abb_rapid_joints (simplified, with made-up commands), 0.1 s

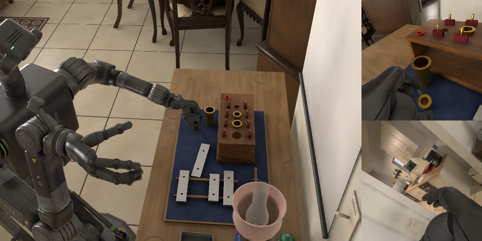R joints 75 6 -10 114 8 -97 106, 541 -138 630, 74 67 2, 67 -74 -7, 96, tips 15 -12 123, 21 106 124, 4 106 125, -13 107 122, -28 104 102. L joints -32 48 24 122 14 -70 99, 339 517 55, 43 -10 -90, -24 -97 0, 19, tips 15 -22 124, 15 -70 126, 6 -43 74, -10 -40 66, -21 -39 60. Torso joints 302. Base. Camera 932 -575 1233, -38 62 -68, 87 48 -5
T_ROB_R: MoveAbsJ [74.6,5.9,-10.3,114.0,7.8,-96.6,106.4], v10, fine, tool0;
T_ROB_R: g_MoveTo 96.0;
T_ROB_R: Set_thumb [14.9,-12.0,123.1];
T_ROB_R: Set_index [21.1,105.7,124.2];
T_ROB_R: Set_middle [3.9,106.3,125.3];
T_ROB_R: Set_ring [-12.5,106.7,121.6];
T_ROB_R: Set_little [-28.2,104.4,102.2];
T_ROB_L: MoveAbsJ [-31.6,47.6,23.9,121.8,14.4,-69.6,99.4], v10, fine, tool0;
T_ROB_L: g_MoveTo 19.2;
T_ROB_L: Set_thumb [15.0,-22.5,124.2];
T_ROB_L: Set_index [15.3,-70.0,125.7];
T_ROB_L: Set_middle [6.3,-43.4,74.2];
T_ROB_L: Set_ring [-9.7,-40.0,66.5];
T_ROB_L: Set_little [-21.5,-39.1,59.9];
Set_torso [301.9];
Set_base [0.0,0.0,0.0];

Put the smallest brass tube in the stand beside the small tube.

T_ROB_L: g_MoveTo 13.4;
T_ROB_L: Set_thumb [15.0,-26.4,124.2];
T_ROB_L: Set_index [15.3,-64.1,125.7];
T_ROB_L: Set_middle [5.5,-43.4,74.4];
T_ROB_L: Set_ring [-9.7,-40.1,66.8];
T_ROB_L: Set_little [-21.1,-38.4,59.4];
Set_base [-0.1,0.0,0.0];
